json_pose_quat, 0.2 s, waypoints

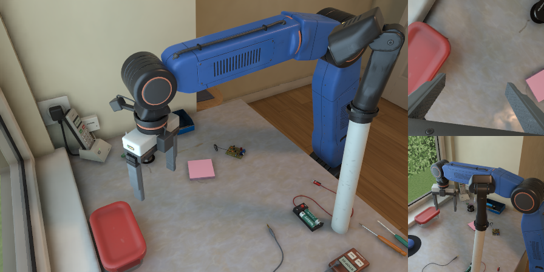R 288 609 874, 3 3 -100, 47 -88 -2, 107. Camera -206 752 1418, 68 -38 -63, -48 -88 1
{"arm": {"position": [0.288, 0.609, 0.874], "rotation": [0.013, -0.971, -0.240, -0.019], "gripper": 0.107}}

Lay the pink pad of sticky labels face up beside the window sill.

{"arm": {"position": [0.319, 0.536, 0.869], "rotation": [0.019, -0.921, -0.387, -0.030], "gripper": 0.104}}
